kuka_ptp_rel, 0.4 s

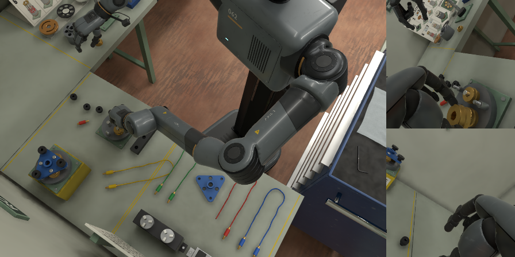R joints -31 40 33 112 -117 40 160, 449 -483 1074, 37 -10 -93, 93 -5 37, 23, tips 16 19 124, 26 74 125, 6 44 75, -13 40 66. L joints 75 24 -98 90 57 -20 4, 513 -178 976, 25 -10 -96, 5 100 -9, 17, tips 16 -23 123, 25 -67 125, 6 -45 64, -14 -43 56. Torso joints 815. Camera 598 357 2023, -24 -32 -92, -78 62 -1

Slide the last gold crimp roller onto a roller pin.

R: PTP_REL {A1 0.04, A2 -0.03, A3 -0.01, A4 0.36, A5 -0.51, A6 0.18, A7 0.49}
R: GRIP(23.9)
L: PTP_REL {A1 6.04, A2 -15.65, A3 -0.12, A4 -20.95, A5 35.53, A6 0.91, A7 -30.90}
L: GRIP(1.7)
